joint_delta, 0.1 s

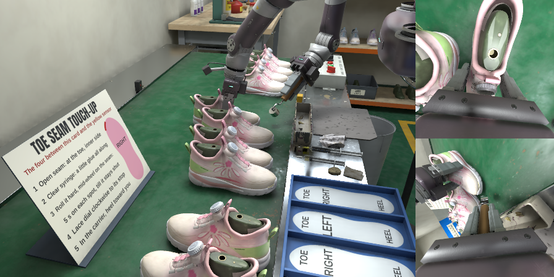R joints 18 31 84 61 -80 -48 -84, 391 -127 89, 38 64 -66, -36 -56 -75, 22. L joints -24 79 17 44 -12 33 -133, 558 -5 40, 16 5 -99, 25 -97 -1, 68. Torso joints 846. Base. Camera 149 1017 512, 37 -81 -46, -91 -42 0

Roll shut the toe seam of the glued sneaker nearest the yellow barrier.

R497520498483506500497491 L501516499489496489505490 T499 B500500500
